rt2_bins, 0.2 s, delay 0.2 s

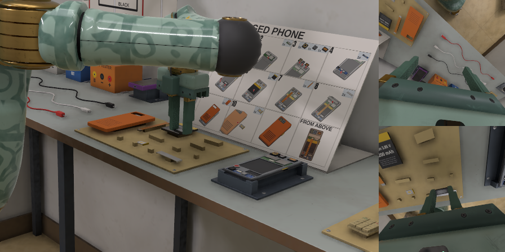R 471 -205 68, 0 1 -100, 1 -100 -1, 29. L 485 241 307, 0 -1 -100, -40 92 -1, 110. Camera -375 -1072 429, 68 68 -29, 71 -70 4

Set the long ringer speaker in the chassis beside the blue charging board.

0 126 83 128 128 127 127 196 128 128 128 128 128 128 0
